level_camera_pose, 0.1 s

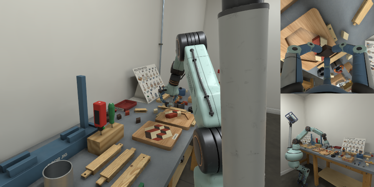R 183 390 1075, -14 96 25, -1 -25 97, 29, tips 0 -23 132, 20 10 132, -20 10 132. Base. Camera 487, 1 29 96, 100 -2 0
R546597519486596525499475597029t500500500i500500500m500500500 B500500500

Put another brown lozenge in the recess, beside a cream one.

R560601523487596525500474597025i497500499m502499499
